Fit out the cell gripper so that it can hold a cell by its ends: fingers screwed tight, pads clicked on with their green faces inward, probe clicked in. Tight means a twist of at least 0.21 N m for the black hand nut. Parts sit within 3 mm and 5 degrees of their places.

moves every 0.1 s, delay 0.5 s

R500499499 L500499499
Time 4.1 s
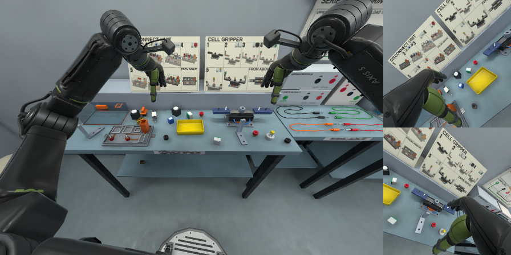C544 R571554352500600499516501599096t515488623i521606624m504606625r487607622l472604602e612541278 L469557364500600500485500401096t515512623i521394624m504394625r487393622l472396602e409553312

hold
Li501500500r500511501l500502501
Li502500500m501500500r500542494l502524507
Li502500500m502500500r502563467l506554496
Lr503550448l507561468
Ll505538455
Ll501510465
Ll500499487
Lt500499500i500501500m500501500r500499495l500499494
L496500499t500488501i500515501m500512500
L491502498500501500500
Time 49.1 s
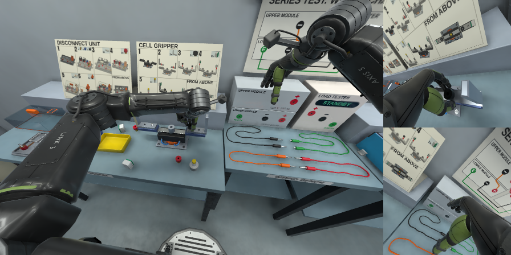C544 R571554352500600500516500599096t515488623i521606624m504606625r487607622l472604602e612541278 L500598357501600500557500418031t515476625i523430626m506431626r490460566l479461560e439547320

L499498500501452500500t500497500i500506500m500506500e533509494
L498499499500471500500t501495499i500501499m500501499
Lt502487496i499504498m500504497r500500498l500500498
L498499499500499500500t502483495i499506498m500507497r500500497l501500497
L498499498t502485495i499505498r500500497
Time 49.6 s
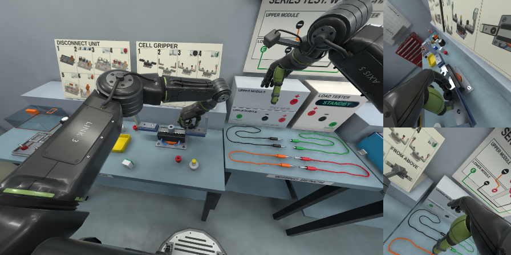C544 R570554352500600500516500599096t515488623i521606624m504606625r487607622l472604602e612541278 L500598357500600500600500502024t514474625i524435626m506435626r490460566l479461560e463536318

L498498498r500500497l501499497
Lt501485496r500500497
Lm499506497r500500497l500500498
Li500504499r500500497l500500498
Lt501488497m499505498
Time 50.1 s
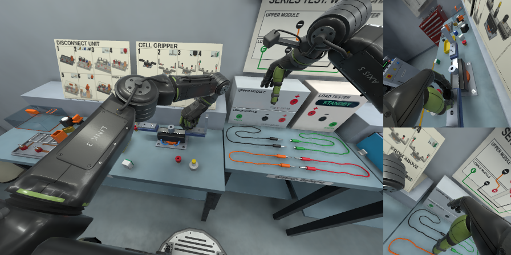C544 R570554352500600499516500599096t515488623i521606624m504606625r487607622l472604602e612541278 L500598357499600500596501528020t515472624i523438624m507436625r490460563l479461557e467538317

Lt500495499i500501500m500502500r500499500l500499500
Lt500501500i499499500m501499500r500500502l500500501
Lt500503500i499497500m501497500
Lt500504500i500495500m500495500
Lt500504499i500494500m500494500r500500502l500500502
Lt500503500i501496501l501501503
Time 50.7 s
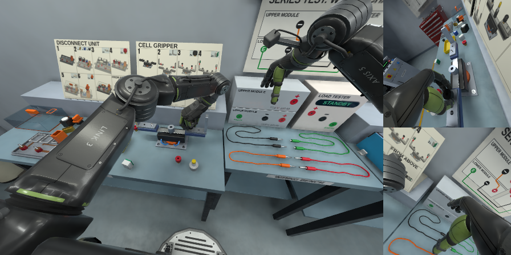C544 R570554352500600499516500599096t515488623i521606624m504606625r487607622l472604602e612541278 L500598357500600500596501528020t515472624i524437624m506436625r490460559l479460554e467538317

Li501497501m500498500r500500502
Lr500500502l500501502
Li500499500r500500502l500500502
Lr500500502
hold
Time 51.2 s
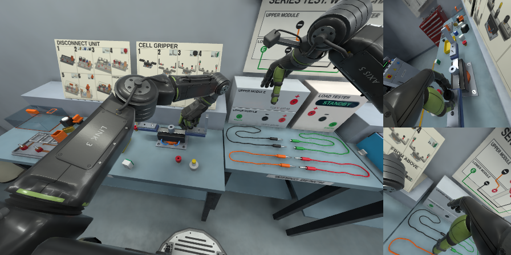C544 R570554352500600500516500599096t515488623i521606624m504606625r487607622l472604602e612541278 L500598357499600500596501527032t515477624i523431625m507429625r491460562l479460556e467538317

Ll500500501
Lt500496500i500503500m500503500r499500501
Lt500495500i500505500m500505500
Lt500495500
Lt500495500i500505500m500505500
Lt500498500i500501500m500501500
Lt501488497i499505499m499504498r500500498l500500498
Lt502479493i499508497m499508496r500500497l501500497
